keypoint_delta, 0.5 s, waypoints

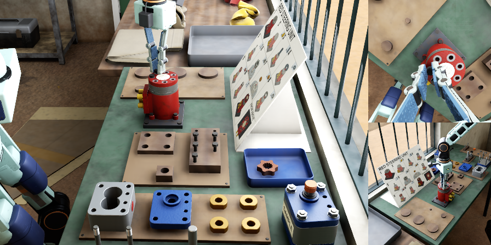R -86 559 1186, -1 100 0, 83 1 -55, 12. Base. Camera 1527, -1 53 85, 100 2 0

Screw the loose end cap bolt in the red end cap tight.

R505500495526500511473500493 B500500500
